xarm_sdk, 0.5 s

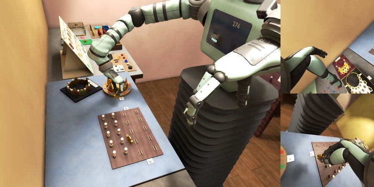R 439 -170 103, 2 -1 -100, -58 81 -2, 0, tips 13 35 105, 20 47 106, 6 47 106. L 420 372 462, 0 0 -100, -100 0 0, 81, tips 13 10 103, 18 -89 104, 3 -90 105. Base. Camera 615 533 651, -31 -73 -61, -94 34 6
right.set_servo_cartesian([439.5, -170.4, 102.9, -178.9, 0.8, -144.6])
right.set_gripper_position(1)
right.move_thumb(12.8, 34.5, 105.1)
right.move_index(20.1, 47.4, 105.8)
right.move_middle(5.6, 46.9, 105.9)
left.set_servo_cartesian([419.7, 372.2, 462.1, -179.9, 0.0, -90.0])
left.set_gripper_position(850)
left.move_thumb(12.7, 10.3, 103.3)
left.move_index(17.8, -89.0, 104.3)
left.move_middle(3.4, -89.5, 105.3)
base.move(0.0, 0.0, 0.0)

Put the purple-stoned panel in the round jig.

right.set_servo_cartesian([453.6, -291.7, 96.7, -178.4, 0.7, -100.2])
right.set_gripper_position(0)
right.move_thumb(13.6, 43.4, 102.0)
right.move_index(19.1, 42.4, 103.8)
right.move_middle(4.8, 42.4, 104.0)
left.set_servo_cartesian([419.9, 372.7, 461.9, -180.0, -0.1, -90.0])
base.move(0.1, 0.1, 0.0)
